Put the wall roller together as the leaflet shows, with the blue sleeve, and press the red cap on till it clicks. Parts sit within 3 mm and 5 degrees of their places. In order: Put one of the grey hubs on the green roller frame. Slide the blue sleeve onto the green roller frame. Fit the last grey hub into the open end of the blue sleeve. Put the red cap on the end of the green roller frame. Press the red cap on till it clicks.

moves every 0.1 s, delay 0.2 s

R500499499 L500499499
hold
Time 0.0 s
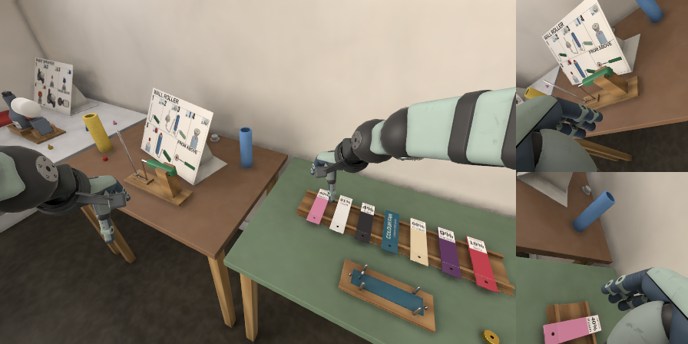C539 R540590350500600500478500598081t513490603i518589604m503590605r489590602e563507266 L437581317500600501521501402081t513510603i518411604m503411605r489410602e407520236 E489539

Li501500500r500509501
R501500499 Lm501500500r500536496
Li502500500m502500500r502554473
Lr502543457
Lr502520463
hold
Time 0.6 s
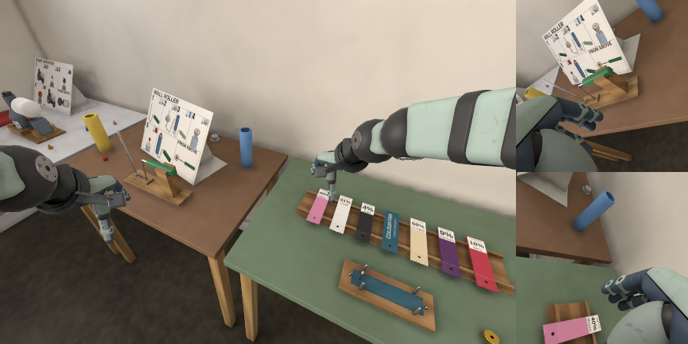C539 R541590350500600500478500598081t513490603i518589604m503590605r489590602e563507266 L437581317500600501521501402081t513510603i519411604m504411605r489447596e407520236 E489539

Lr500501494
Lr500500496
Lr500499496
Ri501500500r500491501
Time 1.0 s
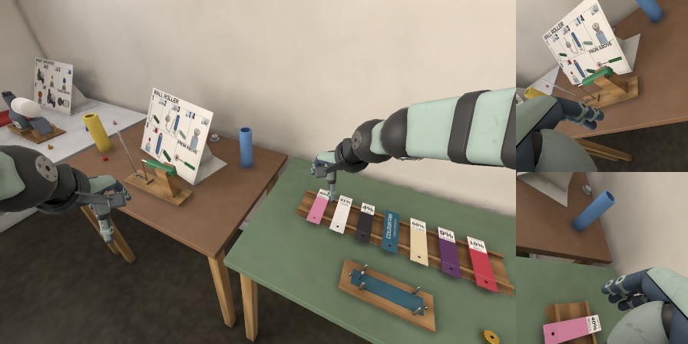C539 R541590350500600500478500598081t513490603i518589604m503590605r489590602e563507266 L437581317500600501521501402081t513511603i520411604m505411605r491467559e407520236 E489539

Rm501500500r500464495
Ri502500500m502500500r502447473
Rr502457456
Rr502481464
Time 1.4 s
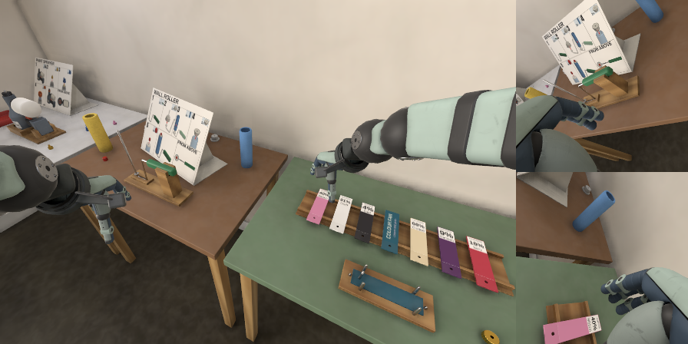C539 R541590350500600500478500598081t513490603i518589604m504590605r489576603e563507266 L437581317500600501521501402081t513511603i520411604m505411605r491466555e407520236 E489539

Rr501496482
Rr500499494
Rr500500495
B501501499
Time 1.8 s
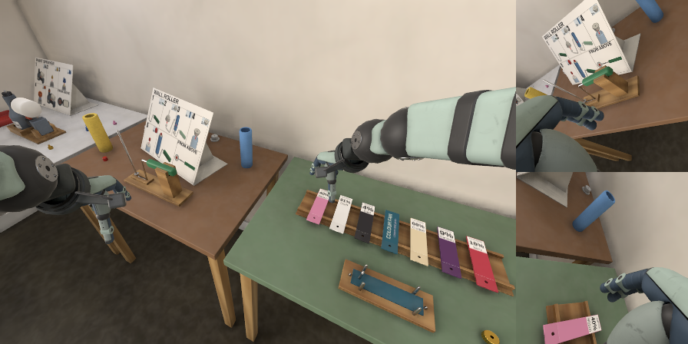C539 R541590350500600500478500598081t513489603i520589604m505590605r491533560e563507266 L437581317500600501521501402081t513511603i520411604m505411605r491466555e407520236 E489539

Rr500501498 B503505497
L500500499 B506511494
B509516491
B512521488
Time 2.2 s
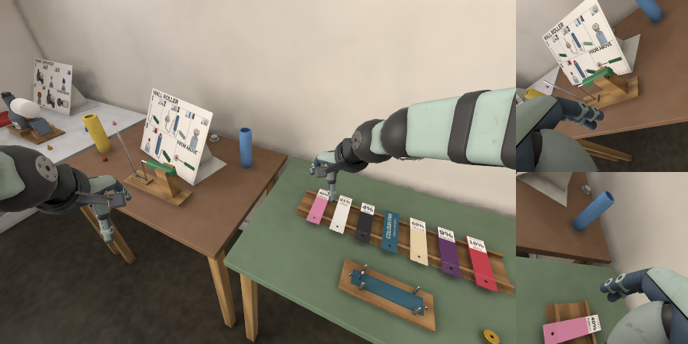C539 R540590351500600500478500598081t513489603i520589604m505590605r491533556e563507266 L436581317500600501521501402081t513511603i520411604m505411605r491466555e406520236 E489539

B515525486
B518530483
B521535480
B523538478
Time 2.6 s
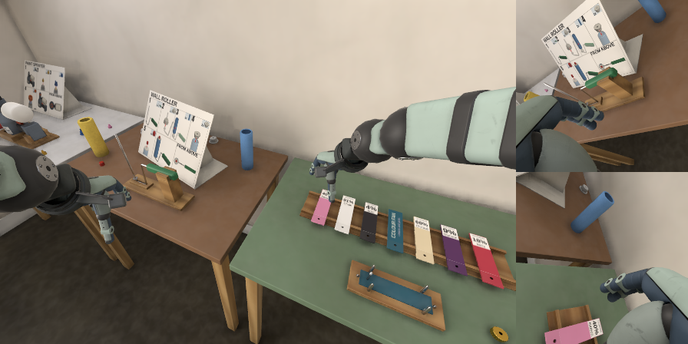C539 R540590351500600500478500598081t513489603i520589604m505590605r491534556e563508267 L437581317500600501521501402081t513511603i520411604m505411605r491466555e407520236 E489539

B526542475
B528546473
B530549472
B532552470
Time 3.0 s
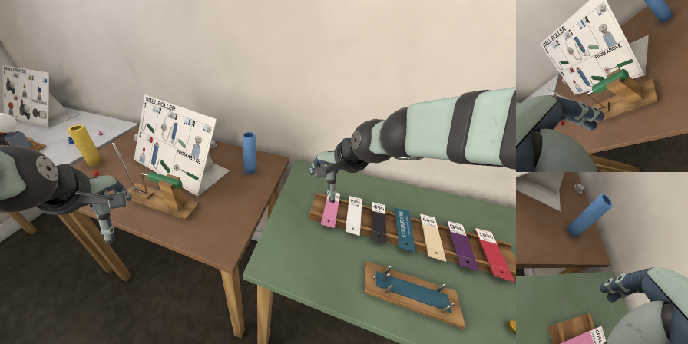C539 R540590351500600500478500598081t513489603i520589604m505590605r491534556e563508267 L436581317500600501521501402081t513511603i520411604m505411605r491466555e406520237 E489539

R499499499 B533554469
B535557467
B537559466
B537560465
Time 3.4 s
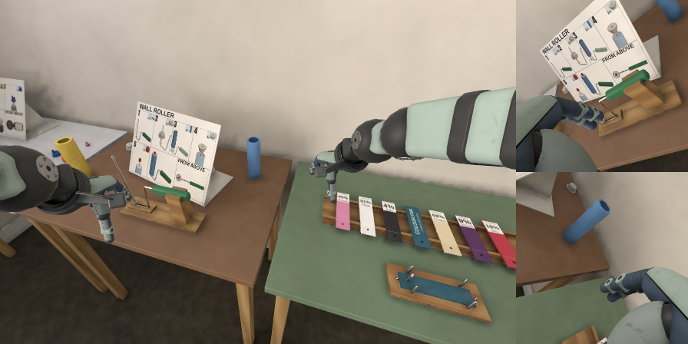C539 R540590351500600500478500598081t513489603i520589604m505590605r491534556e563508266 L437581317500600501521501402081t513511603i520411604m505411605r491466555e407520236 E489539

B537560465
B538560465
B538560464
B538561464
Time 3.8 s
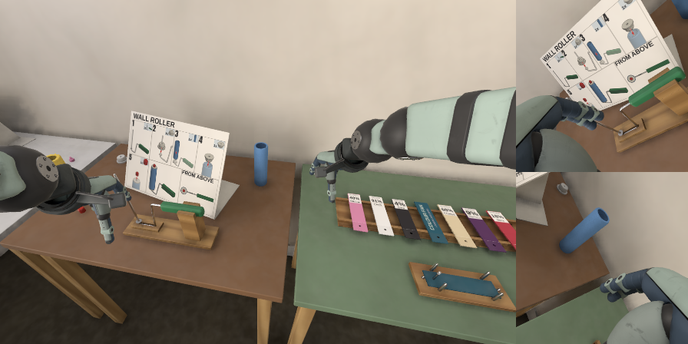C539 R541590351501600500478500598081t513489603i520589604m505590605r491534556e564508266 L437582317500600501521501402081t513511603i520411604m505411605r491466555e407520236 E489539

B537560465
B537559466
B535557467
B534555468
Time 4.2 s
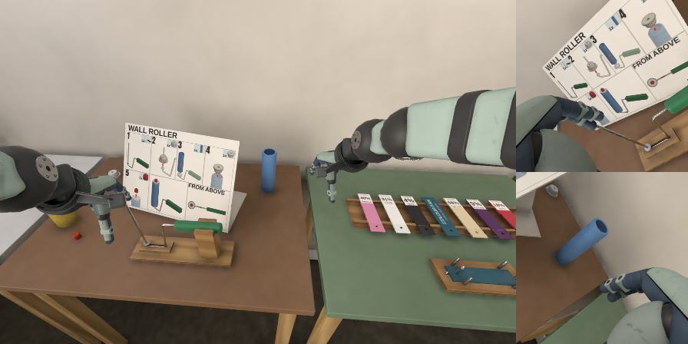C539 R540590351500600500478500598081t513489603i520589604m505590605r491534556e563507266 L437581317500600501521501402081t513511603i520411604m505411605r491466555e407520236 E489539

B532553469
B531550471
B529547473
B526543475
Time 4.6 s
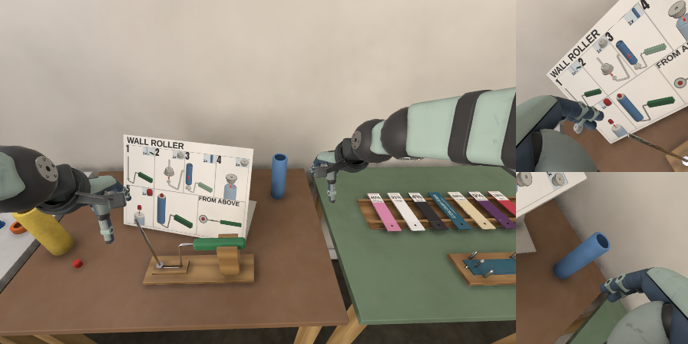C539 R541590350501600500478500598081t513489603i520589604m505590605r491534556e564507266 L437581317500600501521501402081t513511603i520411604m505411605r491466555e407520236 E489539

B524540477
B521535480
B518531482
B516527484
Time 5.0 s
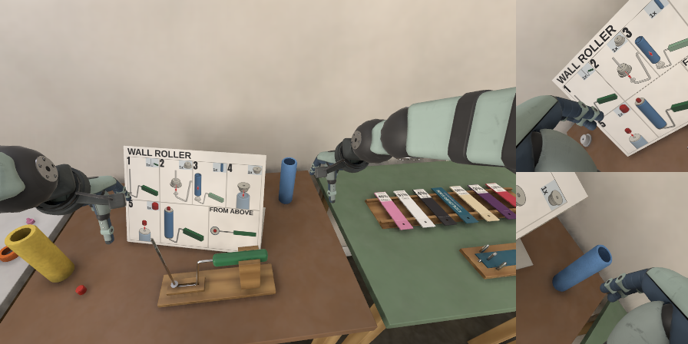C539 R541590350501600500478500598081t513489603i520589604m505590605r491534556e564507266 L437582317501600501521501402081t513511603i520411604m505411605r491466555e407520236 E489539

B513522487
B510516491
B507511494
B504507496
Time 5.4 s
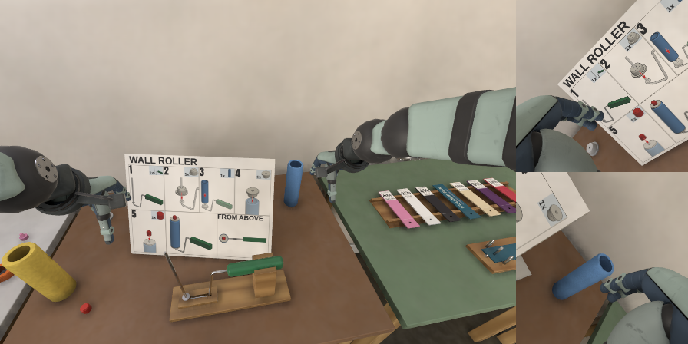C540 R541590350501600500478500598081t513489603i520589604m505590605r491534556e564507266 L437582317501600501521501402081t513511603i520411604m505411605r491466555e407520236 E489539

hold
hold
hold
hold
